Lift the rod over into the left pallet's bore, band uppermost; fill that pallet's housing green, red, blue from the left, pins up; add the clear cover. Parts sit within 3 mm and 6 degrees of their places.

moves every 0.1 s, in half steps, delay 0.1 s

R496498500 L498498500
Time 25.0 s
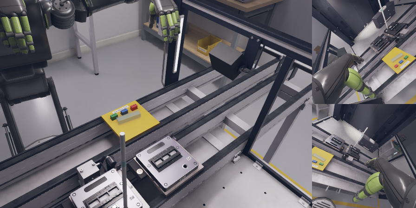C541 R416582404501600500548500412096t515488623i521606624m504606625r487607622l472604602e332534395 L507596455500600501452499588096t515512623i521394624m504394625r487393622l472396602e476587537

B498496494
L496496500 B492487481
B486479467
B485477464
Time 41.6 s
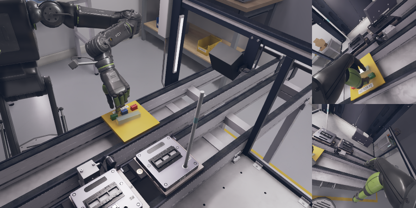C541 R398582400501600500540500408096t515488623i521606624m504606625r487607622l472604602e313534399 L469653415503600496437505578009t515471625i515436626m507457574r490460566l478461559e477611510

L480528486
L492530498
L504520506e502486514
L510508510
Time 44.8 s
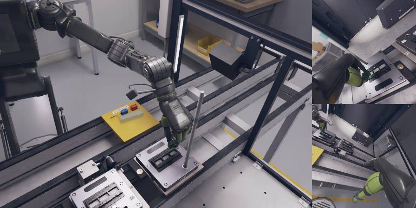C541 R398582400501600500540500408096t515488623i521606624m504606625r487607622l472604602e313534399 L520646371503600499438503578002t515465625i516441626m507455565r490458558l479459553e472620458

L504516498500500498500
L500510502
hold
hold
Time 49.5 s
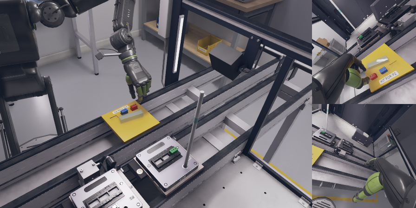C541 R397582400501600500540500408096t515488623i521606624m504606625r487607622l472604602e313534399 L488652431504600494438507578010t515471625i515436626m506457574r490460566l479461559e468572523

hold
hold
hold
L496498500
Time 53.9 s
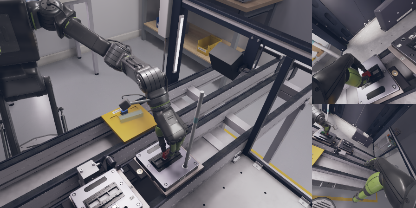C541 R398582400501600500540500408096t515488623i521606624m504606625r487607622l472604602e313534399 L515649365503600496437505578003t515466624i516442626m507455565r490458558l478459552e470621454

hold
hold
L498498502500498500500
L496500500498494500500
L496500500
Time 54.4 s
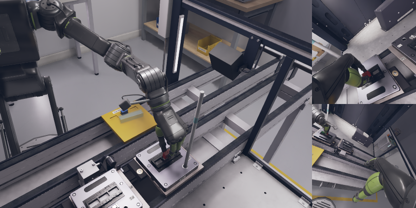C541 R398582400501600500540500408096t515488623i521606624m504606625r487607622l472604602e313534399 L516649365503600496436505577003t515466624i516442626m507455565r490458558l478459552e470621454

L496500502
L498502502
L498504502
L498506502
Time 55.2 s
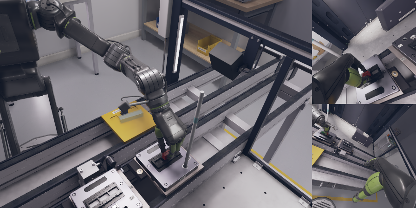C541 R398582400501600500540500408096t515488623i521606624m504606625r487607622l472604602e314534399 L515650365503600495435506576003t515467624i516442626m507455565r490458558l478459552e470622454

hold
L498500502
L498494502
L498490502t502492498i501506498l500500501
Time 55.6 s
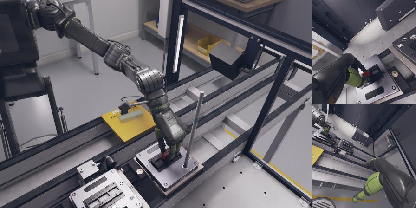C541 R398582400501600500540500408096t515488623i521606624m504606625r487607622l472604602e314534399 L515650365503600496435505576003t515467625i516442626m507455565r490458558l478459552e470622454

L496486502
L496486502
L496488502
L496494502
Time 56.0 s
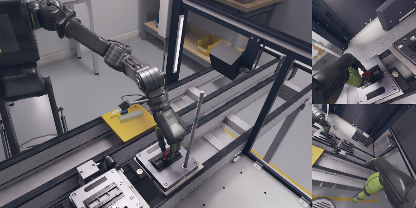C541 R398582400501600500540500408096t515488623i521606624m504606625r487607622l472604602e313534399 L515649365503600496435505576003t516467625i516442626m507455565r490458558l478459553e470622454

L498498500
L498500500
hold
hold
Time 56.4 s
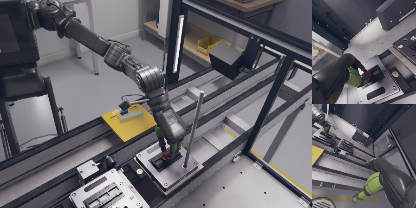C541 R398582400501600500540500408096t515488623i521606624m504606625r487607622l472604602e313534399 L515649365503600496435505576003t516467625i516442626m507455565r490458558l478459553e470621454

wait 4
L496500502502504498500
L496504504504508496500
L496504504504506496500
L496502502
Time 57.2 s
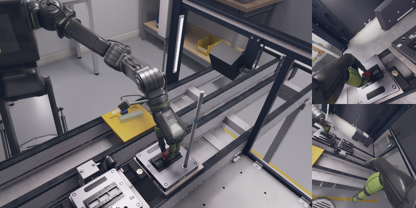C541 R398582400501600500540500408096t515488623i521606624m504606625r487607622l472604602e313534399 L515649365504600497438505578003t516467625i516442626m507455565r490458558l478459553e470622454

L496502500
L496504500
L498504502
L498502502
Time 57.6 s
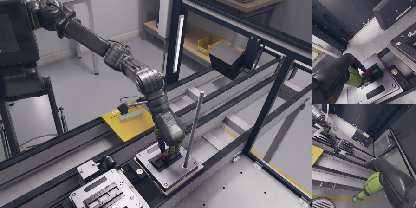C541 R398582400501600500540500408096t515488623i521606624m504606625r487607622l472604602e313534399 L515651365505600498438505579003t516467625i516442626m507455565r490458558l478459553e470622454

L498500502
hold
hold
Lt500496499i500504499
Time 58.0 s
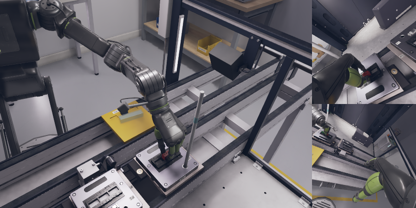C541 R398582400501600500540500408096t515488623i521606624m504606625r487607622l472604602e313534399 L515651366505600498438505579003t516467625i516442626m507455565r490458558l478459553e469622454

Lt500501500i500501500
Lt500502500i500498500
Lt500504500i500496500
Lt500505500i499494499m500500502r500500502l500500502
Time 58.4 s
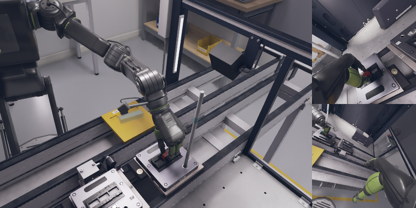C541 R398582400501600500540500408096t515488623i521606624m504606625r487607622l472604602e313534399 L515651366505600498438505579005t516468624i516440626m507455565r490458558l478459553e470622454

Lt499506500m500499503l500501504
Lt499503500m500501506r500503504
Lt500499500i500499500r500502504l501501503
L496486502t500498500i500501500m499500502r500501504l501501503
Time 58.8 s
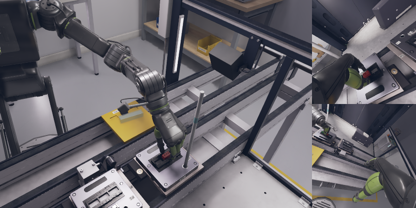C541 R398582400501600500540500408096t515488623i521606624m504606625r487607622l472604602e314534399 L515652366505600498438505579013t515473624i515435625m507456570r490459561l478460557e469622454

L496468504t500498500i500501500m499500502r500499503
L486464522m500500502r500500502
L467474553m500500502r500500502
L452490579498500500500m500500502e526522591
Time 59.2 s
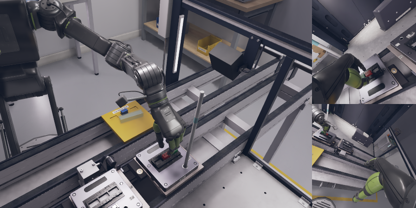C541 R398582400501600501540500408096t515488623i521606624m504606625r487607622l472604602e313534399 L513647369505600498438505579010t515471624i515435625m506456572r490460565l479461559e471622456

L446500589e524518603
L444506593500500502500e518510602
L442510591e514500602
L442510591502498504500
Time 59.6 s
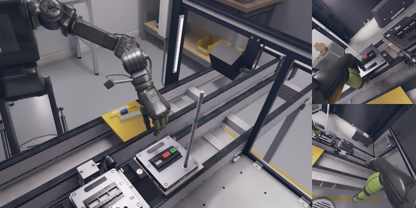C541 R398582401501600500540500408096t515488623i521606624m504606625r487607622l472604602e313534399 L502647388506600497438506578010t515471624i515435625m506456574r490460566l479461559e476626477

L442508591500498504500
L442508593
L444508593
L446508587
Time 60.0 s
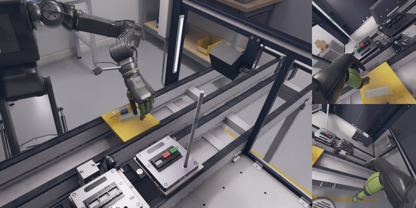C541 R398582400501600501540500408096t515488623i521606624m504606625r487607622l472604602e313534399 L490650408505600496437506578010t515471624i515435625m506456574r490460566l479461559e477619501

L448506575e488320574
L455504561
L469502545
L481504528
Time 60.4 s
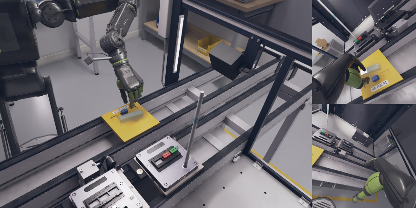C541 R398581400501600500540500408096t515488623i521606624m504606625r487607622l472604602e313534399 L481651423504600496437505578010t515471624i515435625m506456574r490460566l479461559e475587517

L494500512500500502500
hold
hold
hold
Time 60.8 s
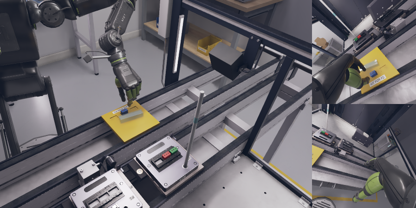C541 R398582400500600500540500408096t515488623i521606624m504606625r487607622l472604602e314534399 L480652425503600496437505578010t515471624i515435625m506456574r490460566l479461559e473580519

L508502508i500501500
L520510516
L522522516
L516530512
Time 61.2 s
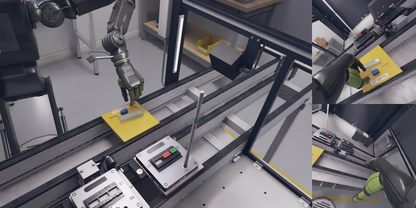C541 R398582400501600500540500408096t515488623i521606624m504606625r487607622l472604602e313534399 L483654427503600496437505578009t515471624i515436625m506456574r490460566l479461559e472578519

L502528502
L490518494
L484508488
L480500486
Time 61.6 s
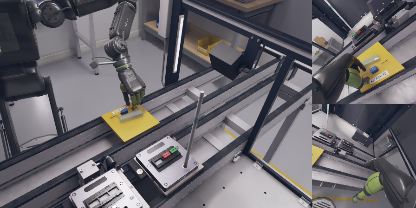C541 R398582400501600500540500408096t515488623i521606624m504606625r487607622l472604602e313534399 L482659427503600496437505578009t515471624i515436625m506456574r490460566l479461559e474582518

L478498486
L478498486
L480498488
L482498490t500495500i501505500
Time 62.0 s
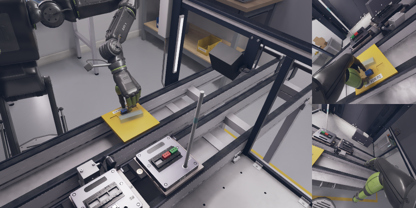C541 R398582400501600500540500408096t515488623i521606624m504606625r487607622l472604602e313534399 L478659424503600496437505578009t515471624i515436625m506456574r490460566l479461559e475589517

hold
L494498498t500495500i501505500
Lt500495500i500505500
L498498500t500496499i500504499
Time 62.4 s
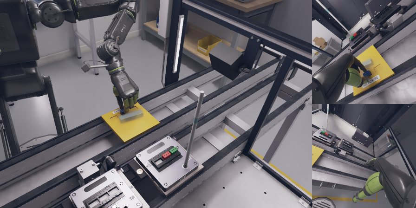C541 R398582400501600500540500408096t515488623i521606624m504606625r487607622l472604602e313534399 L477660423503600496437505578003t515467625i516440626m506456574r490460566l479461559e476591516

Lt501493497i501508497m500500498r500500498l500500498
Lt501489496i502511496m500500497r500500497l501500497
Lm500500497r500500497
Lt501488496i502511496m500500497r500500497l501499497
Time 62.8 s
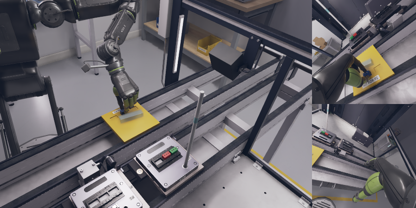C541 R398582400501600500540500408096t515488623i521606624m504606625r487607622l472604602e314534399 L477660423503600496437505578002t515466624i516442625m506456572r490460564l479461557e476591516

L496494500t501489497i501510497m500500497r500500497
L496478502t501491497i501509497m500500497r500500497l500500498
L498458498t501491498i501508498m500500497r500500497l500500498
L511444476t500492498m500500497l500500498
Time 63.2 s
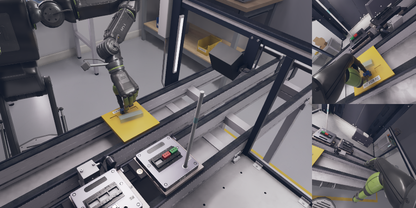C541 R398582400501600500540500408096t515488623i521606624m504606625r487607622l472604602e314534399 L477656423503600496437505578002t515466624i516441626m506456568r490460560l479460554e475589517

L523442452i501507497m500500497r500499497l500499498
L535460435t501493498i501507497m500500497
L542482423l500499499
L542492411500498500500r499498500l500499500
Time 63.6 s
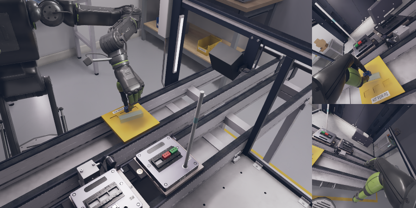C541 R398582400501600500540500408096t515488623i521606624m504606625r487607622l472604602e314534399 L483647412503600496437505578002t515466624i516441625m506456565r490459557l479459552e477606510

L544490405500498500500i501506498
L544488403m500500501
L546488403500500498500
L548490405
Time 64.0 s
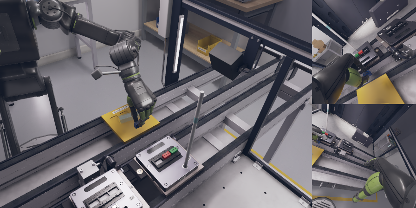C541 R398582400501600500540500408096t515488623i521606624m504606625r487607622l472604602e313534399 L493646391502600497437503578002t515466624i516441625m506456564r490457558l478459552e476625486

L548490405500498498500
L548492407
L548494413
L541500433
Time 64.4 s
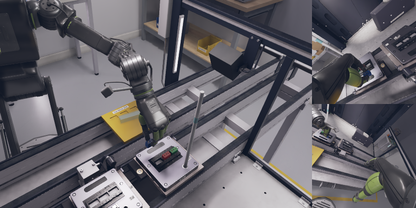C541 R398582400501600500540500408096t515488623i521606624m504606625r487607622l472604602e314534399 L504645370501600498437502577002t515466624i516441625m506456565r490457558l478459552e472624462

L529508459
L518514480
L510516496
L502512502
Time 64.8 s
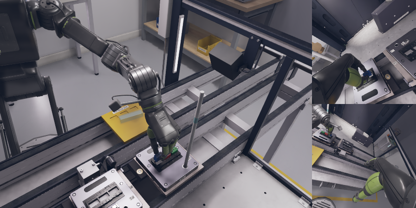C541 R398582400501600500540500408096t515488623i521606624m504606625r487607622l472604602e314534399 L509647361502600498437503577002t515466624i516441625m506456565r490457558l478459552e468620450

hold
hold
hold
hold
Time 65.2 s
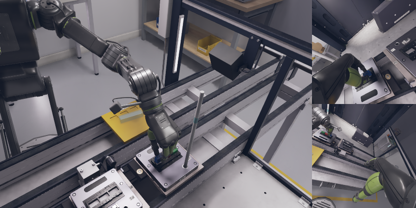C541 R398582400501600500540500408096t515488623i521606624m504606625r487607622l472604602e314534399 L510648361503600497436504577002t515466624i516441625m506456565r490457558l478459552e468621451

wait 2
L498498502500498500500
L498500500500494500500
L498502500
hold
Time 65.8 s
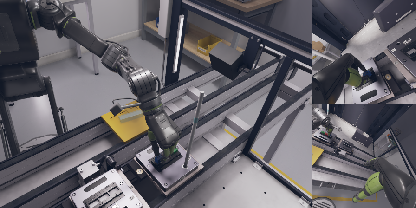C541 R398582400501600500540500408096t515488623i521606624m504606625r487607622l472604602e314534399 L510649361503600498435504575002t515466624i516441625m506456565r490457558l478459552e468621451

L498502502
L498504502
L498506502
L496506502
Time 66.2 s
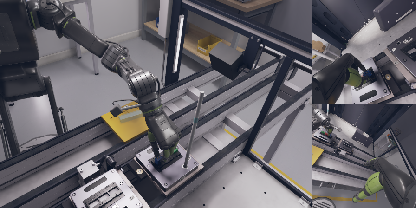C541 R398582400501600500540500408096t515488623i521606624m504606625r487607622l472604602e314534399 L510650361503600497434504575002t515466624i516441625m506456565r490457558l478459552e468622451

L498504500
L498500500
hold
hold
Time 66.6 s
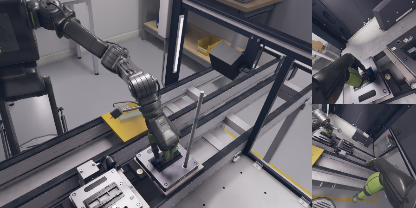C541 R398582400501600500540500408096t515488623i521606624m504606625r487607622l472604602e314534399 L510651361503600498434503575002t515466624i516441625m506456565r490457558l478459552e468622451

hold
Lt501495499i500505499
Lt500498500i500502500
Lt500501500i500499500
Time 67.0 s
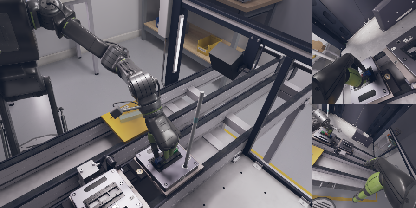C541 R398582400501600500540500408096t515488623i521606624m504606625r487607622l472604602e314534399 L510651361503600498434504575003t515466624i516441625m506456565r490457558l478459552e468622451

Lt500503500i500497500
Li500496500
Lt500502500i500497500
Lt500502500m500500502r500501502l500501502
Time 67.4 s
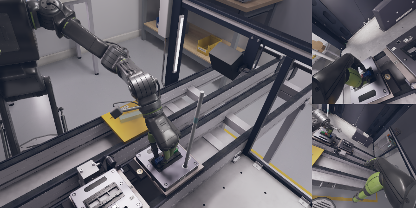C541 R398582400501600500540500408096t515488623i521606624m504606625r487607622l472604602e314534399 L510651361503600498434504575008t515469625i516437625m506456565r490457558l478459552e468622451

Li499499500r500502503l500501504
L496494502m500503505r500501503
L496478504m500502505r500502504l500500503
L494462512500502500500t500505500i500495500
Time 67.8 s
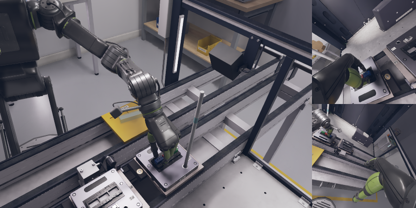C541 R398582400501600500540500408096t515488623i521606624m504606625r487607622l472604602e314534399 L510651361503600498434503575008t515471625i515436625m507458569r490459561l478460556e468622451

L481466544500506500500t500506500i500494500m500500502r500501503l500500502e523502545
L466482577500508498500m500500502r500500502e534518587
L458498597500510498500m500499502r500500502
L456504603500512500500
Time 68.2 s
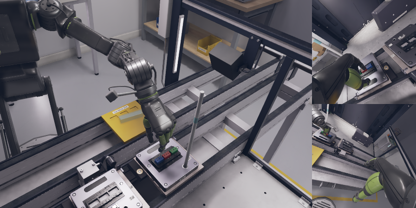C541 R398582400501600500540500408096t515488623i521606624m504606625r487607622l472604602e314534399 L504646375504600497439505579017t515476625i515430625m507458573r490460565l478460558e474624467

L456508603500512502500l501501501
L456508603500512502500m500499501r500499501
L456508601500512500500
L458506599500510500500l500501501
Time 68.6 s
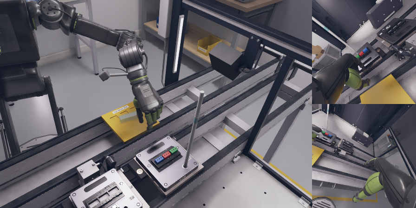C541 R398582400501600501540500408096t515488623i521606624m504606625r487607622l472604602e313534399 L497648395504600496445505583018t515476625i515430625m507457574r490460566l479460559e477624487

L460504589500510502500
L464504577500510500500
L471504559500508500500
L477502542e487374538
